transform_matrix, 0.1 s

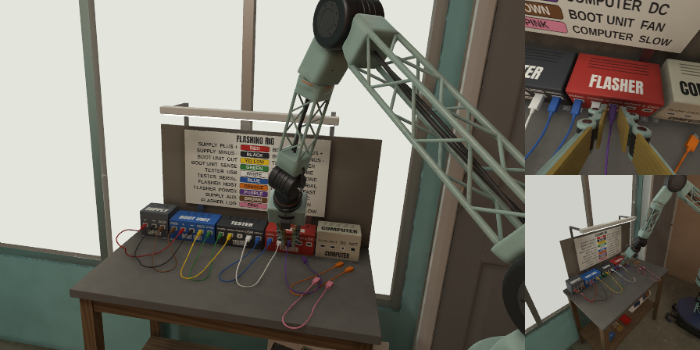R 505 -744 71, 0 -56 -83, -100 0 0, 22. Camera 386 554 694, 16 -94 -28, -98 -18 4
matrix: 0.001 -1.000 0.004 0.505 -0.826 -0.003 -0.563 -0.744 0.563 -0.002 -0.826 0.071; gripper: 0.022

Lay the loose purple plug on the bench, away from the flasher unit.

matrix: 0.035 -0.999 0.032 0.495 -0.821 -0.047 -0.569 -0.739 0.570 -0.006 -0.822 0.096
